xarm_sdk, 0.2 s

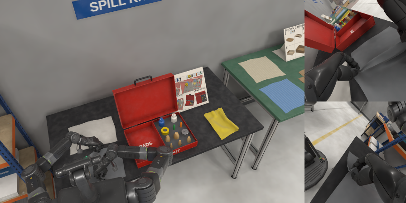R 331 12 52, 0 0 -100, -18 98 0, 1, tips 16 42 122, 24 60 125, 6 56 124, -10 43 56, -22 42 51. L 526 40 55, 0 0 -100, -18 98 0, 2, tips 13 -48 123, 25 -57 126, 6 -72 124, -10 -43 56, -22 -42 51. Base. Camera -497 -211 1484, 69 -11 -71, -20 -98 -5
right.set_servo_cartesian([330.8, 12.3, 52.2, -179.8, 0.2, -169.5])
right.set_gripper_position(12)
right.move_thumb(15.8, 41.6, 122.1)
right.move_index(23.7, 59.5, 124.9)
right.move_middle(5.7, 56.4, 124.4)
right.move_ring(-10.5, 43.3, 55.8)
right.move_little(-22.2, 42.0, 50.8)
left.set_servo_cartesian([525.9, 40.1, 55.0, -179.9, 0.1, -169.6])
left.set_gripper_position(18)
left.move_thumb(13.3, -47.5, 122.9)
left.move_index(24.7, -57.4, 125.9)
left.move_middle(6.3, -71.8, 123.8)
left.move_ring(-10.0, -42.6, 55.7)
left.move_little(-21.8, -41.8, 51.0)
base.move(0.0, 0.0, 0.0)

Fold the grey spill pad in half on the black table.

right.set_servo_cartesian([329.7, 18.0, 68.2, -179.8, 0.2, -169.5])
right.set_gripper_position(0)
right.move_thumb(17.1, 49.8, 118.7)
right.move_index(22.6, 52.3, 122.7)
right.move_middle(5.3, 49.7, 121.2)
right.move_ring(-10.7, 43.5, 55.5)
right.move_little(-21.8, 42.0, 50.7)
left.set_servo_cartesian([524.9, 45.8, 70.8, -180.0, 0.0, -169.6])
left.set_gripper_position(0)
left.move_thumb(16.9, -60.6, 118.0)
left.move_index(21.9, -46.2, 121.7)
left.move_middle(6.2, -70.5, 123.0)
left.move_ring(-10.2, -42.8, 55.3)
left.move_little(-21.2, -41.1, 51.3)
base.move(0.0, 0.1, 0.0)
